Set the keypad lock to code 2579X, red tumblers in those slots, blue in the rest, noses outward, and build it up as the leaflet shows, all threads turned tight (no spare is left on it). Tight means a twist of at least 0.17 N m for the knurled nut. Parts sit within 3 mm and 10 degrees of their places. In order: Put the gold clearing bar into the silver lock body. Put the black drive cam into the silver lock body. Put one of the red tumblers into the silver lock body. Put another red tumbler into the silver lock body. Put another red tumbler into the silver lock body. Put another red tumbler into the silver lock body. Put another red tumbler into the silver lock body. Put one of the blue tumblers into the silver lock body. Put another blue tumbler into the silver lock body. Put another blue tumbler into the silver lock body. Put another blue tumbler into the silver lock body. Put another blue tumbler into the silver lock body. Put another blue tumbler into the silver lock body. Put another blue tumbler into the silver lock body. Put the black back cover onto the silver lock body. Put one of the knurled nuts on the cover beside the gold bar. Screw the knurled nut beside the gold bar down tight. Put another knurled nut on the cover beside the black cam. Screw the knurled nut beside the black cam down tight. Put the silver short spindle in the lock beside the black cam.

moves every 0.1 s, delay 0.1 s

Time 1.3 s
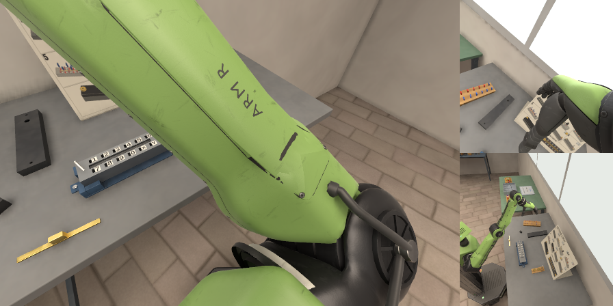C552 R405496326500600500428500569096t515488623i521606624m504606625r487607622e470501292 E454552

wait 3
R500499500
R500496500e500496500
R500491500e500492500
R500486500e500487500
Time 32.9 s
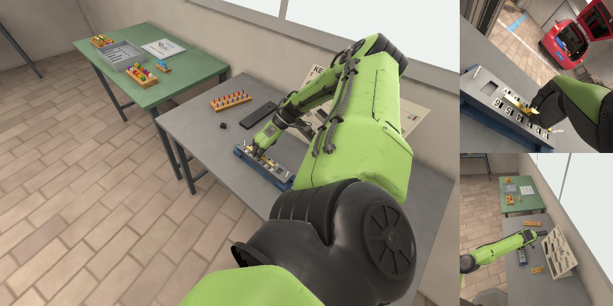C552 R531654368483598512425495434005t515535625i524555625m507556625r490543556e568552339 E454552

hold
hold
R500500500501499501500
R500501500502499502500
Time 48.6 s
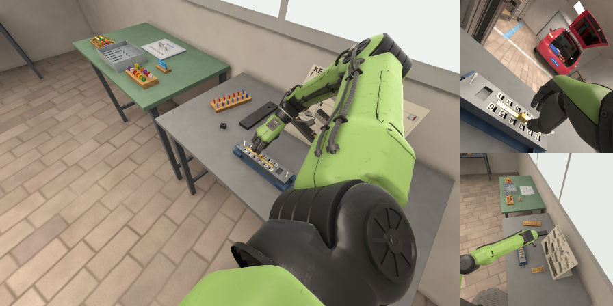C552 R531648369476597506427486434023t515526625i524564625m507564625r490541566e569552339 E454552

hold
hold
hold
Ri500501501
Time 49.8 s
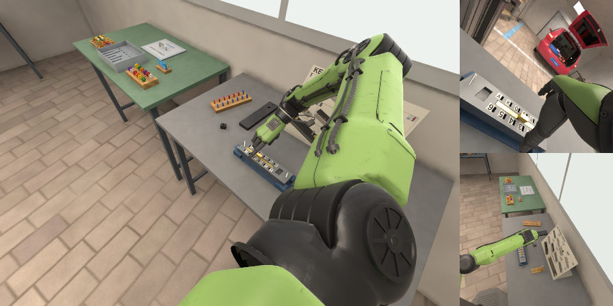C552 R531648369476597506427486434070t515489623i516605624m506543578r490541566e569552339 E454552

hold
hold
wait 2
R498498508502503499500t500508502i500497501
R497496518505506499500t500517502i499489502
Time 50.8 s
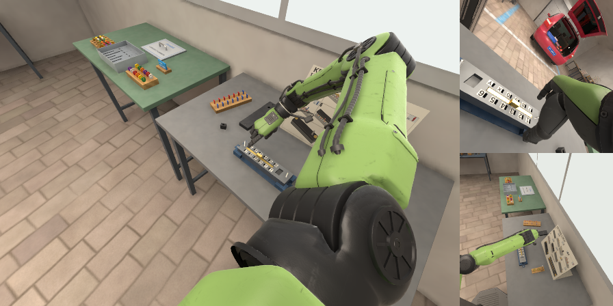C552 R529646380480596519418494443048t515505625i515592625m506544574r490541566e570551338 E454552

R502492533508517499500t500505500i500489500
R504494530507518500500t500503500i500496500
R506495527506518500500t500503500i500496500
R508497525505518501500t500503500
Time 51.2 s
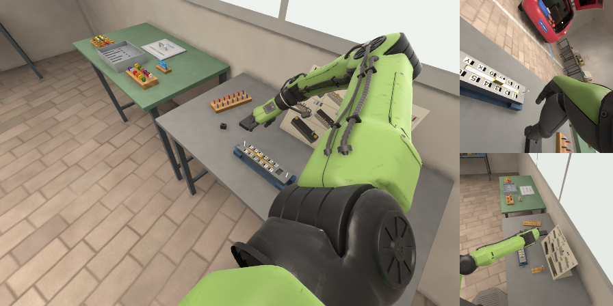C552 R530643395488593534406500465034t515512625i515579626m506544574r490541566e573551337 E454552

R510499522504518501500t500499500i500499500
R512501518503518501500t501504499i501494499m500500499
R513504515502518501500t500502500i500499500m500499500
R515507511500519502500t500504500i500496500
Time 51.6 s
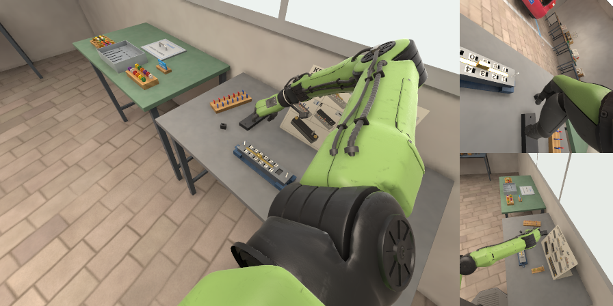C552 R535642404497591541400501491031t515515624i515576625m506544574r490541566e575552335 E454552

R517509508499519502500t500500501i500502500
R518512505499518502500t500499500i500502500
R519515501498518502500t500499500m500501500
R519517497497518503500
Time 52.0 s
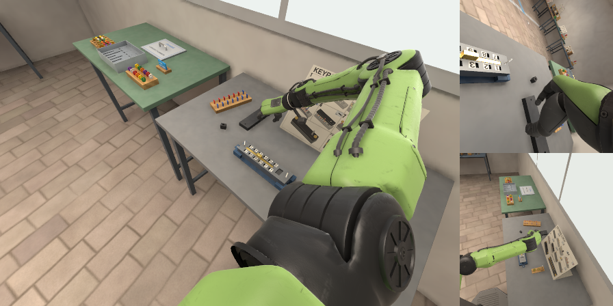C552 R542646408505592540402498518028t515517625i515576625m506543574r490541566e579556333 E454552

R520519494496518503500
R521520491495517502500
R518518491496514502500
R513514492497510501500
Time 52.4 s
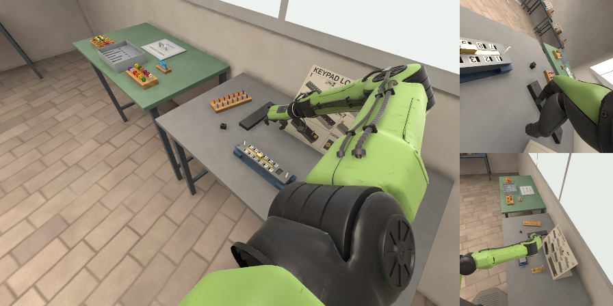C552 R551654406511594532410496543029t515516625i515577625m506544574r490541566e582561330 E454552

R507507495498506501500
hold
hold
hold
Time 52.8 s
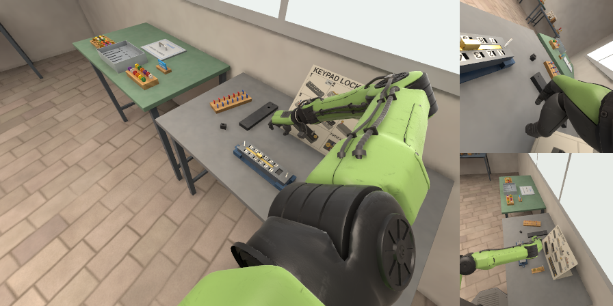C552 R555658403513595528415496552029t515516625i515577625m506544574r490541566e584563328 E454552

B503500505
B510500518
R498500501 B520501536
R495500502500500499500 B529501549
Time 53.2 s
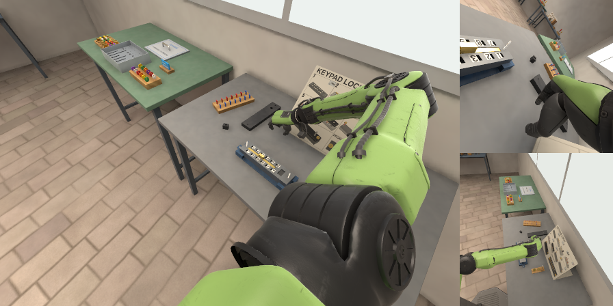C552 R554657404512595528415496552029t515516625i515577625m506544574r490541566e583563329 E454552

B534501552
B534501551
R500499498 B529501546
B520500532
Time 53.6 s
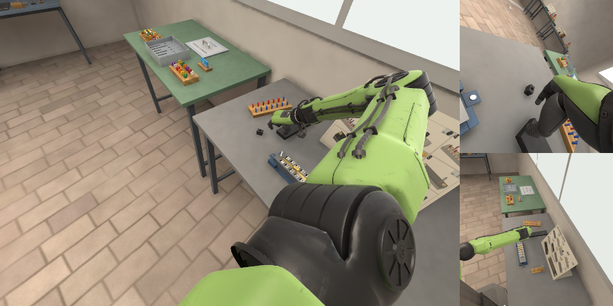C552 R555658403513595528415497552029t515516625i515577625m506544574r490541566e584562328 E454552

R502499498 B508500513
R505499498
hold
hold
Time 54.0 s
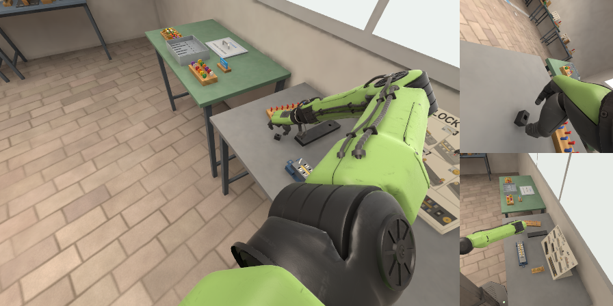C552 R555658403514595528415497552029t515516625i515577625m506544574r490541566e585562327 E454552

hold
hold
hold
hold
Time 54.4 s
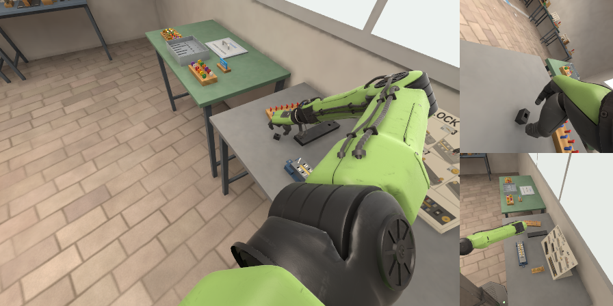C552 R555658403513595528415496552029t515516625i515577625m506544574r490541566e584563328 E454552

hold
hold
hold
R500500500500499500500
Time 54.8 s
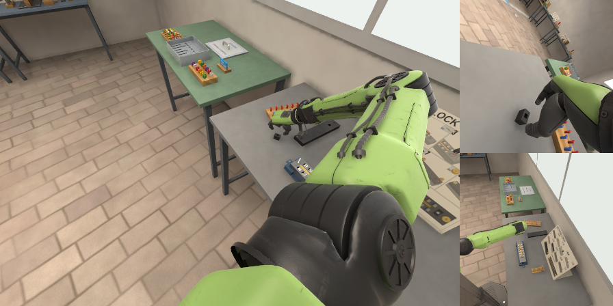C552 R555658404513595528415496552029t515516625i515577625m506544574r490541566e584563328 E454552

R501499500
R501499500
hold
hold
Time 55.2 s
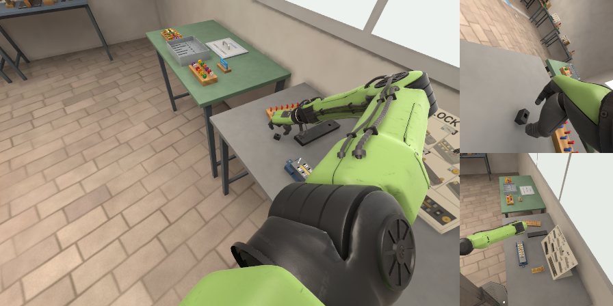C552 R555657404513595528414496551029t515516625i515577625m506544574r490541566e584563328 E454552

R500502500
R500509500e500509500
R500516500e500517500
R500519500e500520500
R500516500e500516500
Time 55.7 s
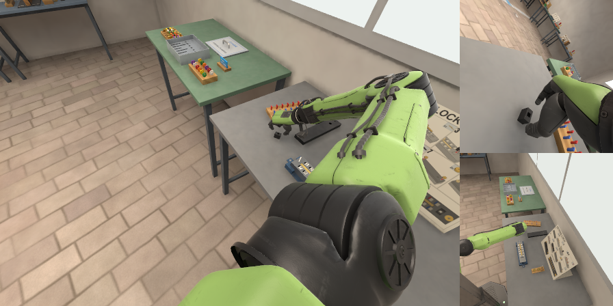C552 R555657404513595528414496551029t515516625i515577625m506544574r490541566e584563328 E454552

R500508500e500509500
hold
hold
hold
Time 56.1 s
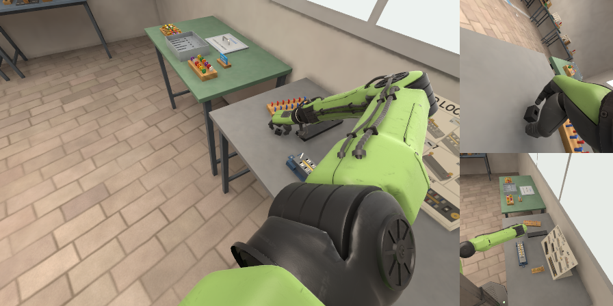C552 R555657404513595528414496551029t515516625i515577625m506544574r490541566e584563328 E454552

hold
Rt500504500i500497500
Rt500506500i500495500
Ri500495500
Rt500505500i500495500
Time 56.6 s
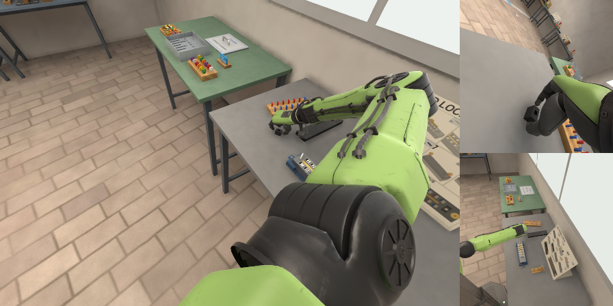C552 R555658404513595528414496551023t515520625i515574625m506544574r490541566e584563328 E454552

Rt500505500i500495500
Rt500505500i500495500
Rt500505500i500495500
Rt500505500i500495500
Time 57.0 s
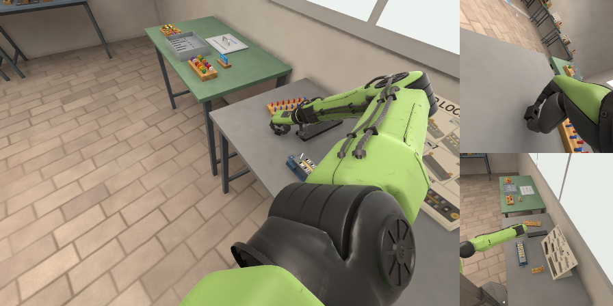C552 R555658404513595528414496551015t515526625i515568626m506544574r490541566e584563328 E454552

Rt500502499i500497499
Rt501509497i501491497m500500498r500500499
Rt501515495i502485495m500500497r500500497
Rt501518495i502484495m500500497
Rt501517495m500500497r500500497
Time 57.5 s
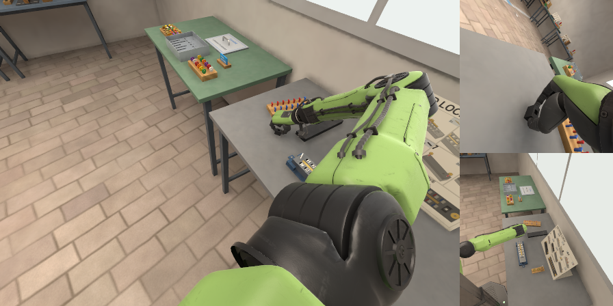C552 R555658404513595528414496551012t515528624i515566625m506544572r490541564e584563328 E454552

Rm500500497r500500497
Rm500500497
Rm500500497r500500497
hold
Rm500500497r500501497
R499495500e500496500
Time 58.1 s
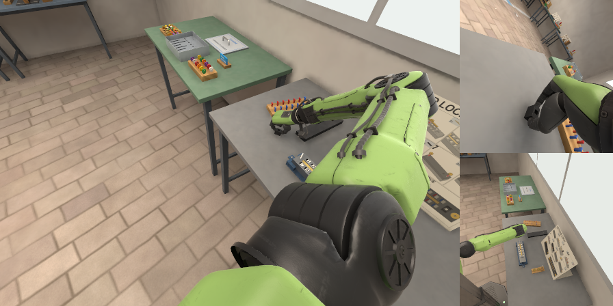C552 R555658404513595528414496551012t515528624i515566625m506544567r490541559e584563328 E454552

R499487500m500500497r500501498e500488500
R500479500e499480501
R500474499e499476501
R500474499m500501499r500501499e499476501
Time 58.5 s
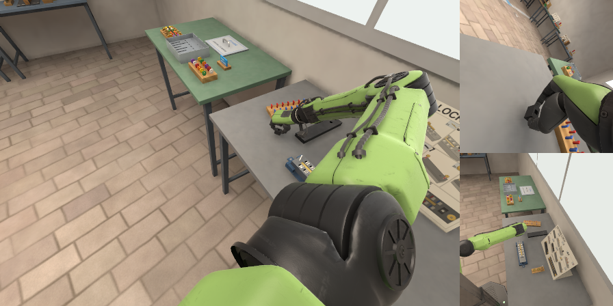C552 R555657404513595528414496551012t515528624i515566625m506544564r490542557e584563328 E454552

R500478498e501479499
R500486498e501486499
R500495499
hold
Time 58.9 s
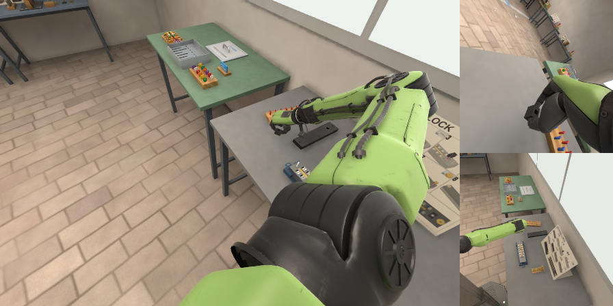C552 R555658403513595528414496551012t515528624i515566625m506545563r490543556e584563328 E454552

hold
hold
hold
R496499498500496499500
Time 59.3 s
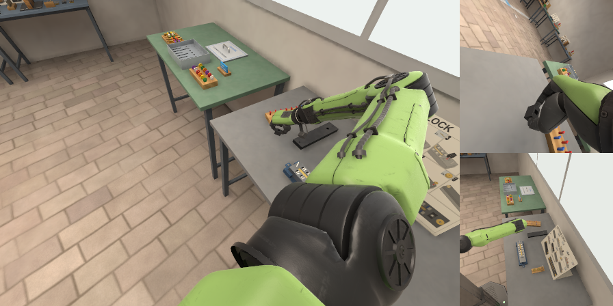C552 R555658403513595528414496551012t515528624i515566625m506545563r490543556e584563328 E454552

R491499496500492498500
R486498493500487498500
R482498490499484497500
R481497488499482497500
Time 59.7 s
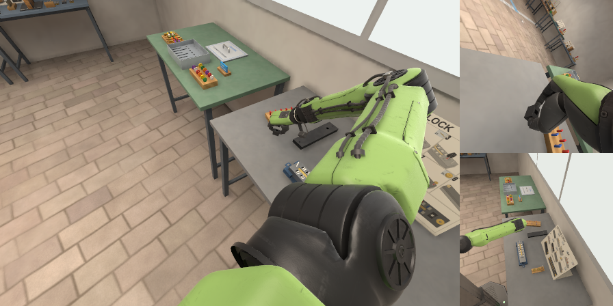C552 R552657402512595530409498542012t515528624i515566625m506545563r490543556e583561329 E454552

R481497487499482497500
R481497487499482498500
R482498486500482498500
R482498485500482498500
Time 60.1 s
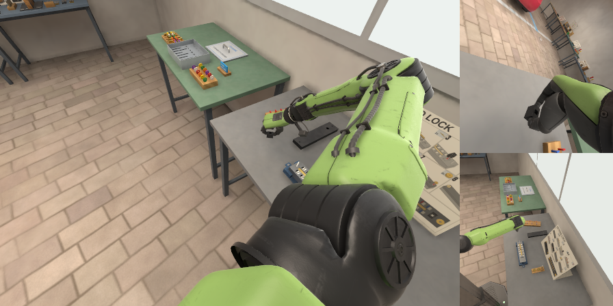C552 R544656397508595531401502517012t515528624i515566625m506545563r490543556e580558332 E454552

R483497485499482499500
R483497484499482499500
R483498483499482499500
R484498482499482500500
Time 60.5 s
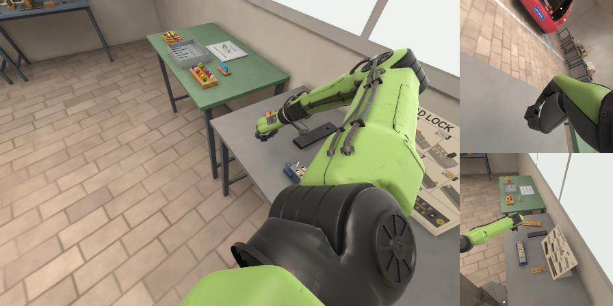C552 R536655391501595532401505490012t515528624i515566625m506545563r490543556e577555334 E454552

R485497482499482500500
R485497482499482500500
R485497481499482501500
R486497480499483501500
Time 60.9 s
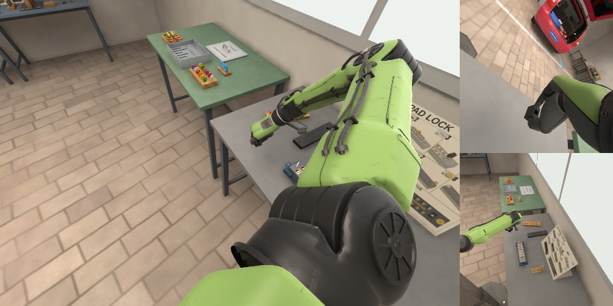C552 R529654383493595530407505464012t515528624i515566625m506545563r490543556e573553337 E454552

R486497480498482501500
R487497479498482502500
R487497479498482502500
R488496479498483503500
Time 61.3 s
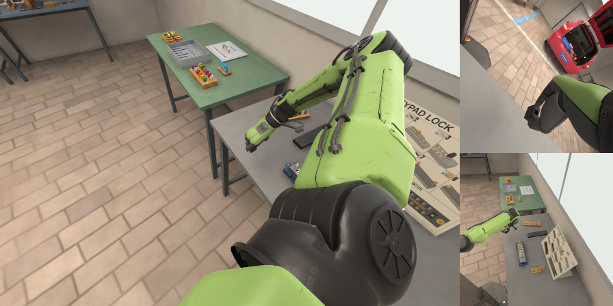C552 R523653374484595525419502441012t515528624i515566625m506545563r490543556e569550339 E454552

R490496479498483503500
R492497481498486503500
R494498486499490502500
R497498493499495501500
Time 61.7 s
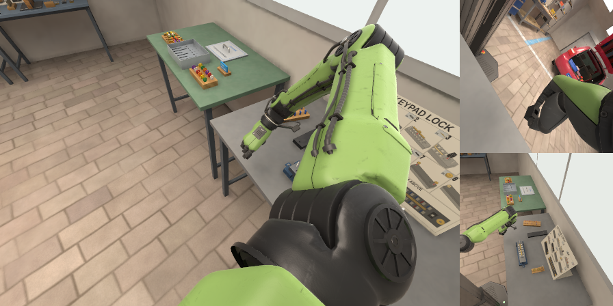C552 R519652366475595518435497424012t515528624i515566625m506545563r490543556e564548341 E454552

R499499498
hold
hold
B498500496
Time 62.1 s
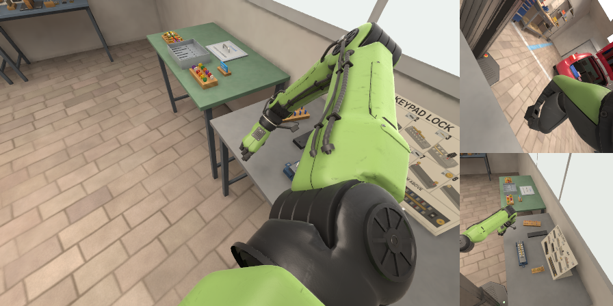C552 R518652364473595516439496421012t515528624i515566625m506545563r490543556e564548341 E454552

B490500485
B480501468
R504499498 B470501451
B463502439
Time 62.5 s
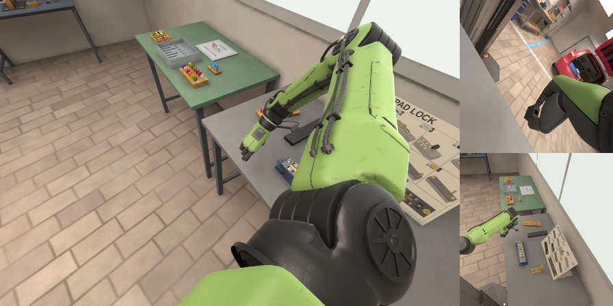C552 R519652363474595515439496421012t515528624i515566625m506545563r490543556e565548340 E454552

B458503431
B456503428
B458503433
B462502440
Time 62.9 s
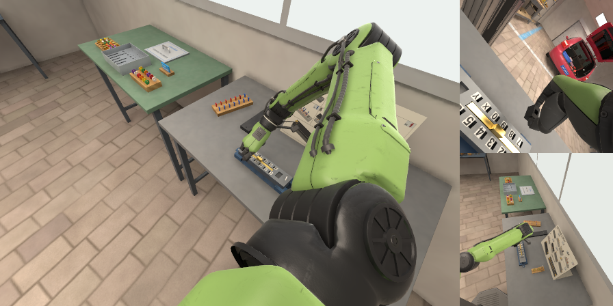C552 R518652364473595516439496421012t515528624i515566625m506545563r490543556e563548341 E454552

Rt500516495i503484495 B469502450
B477501464
B488501482
R496500501
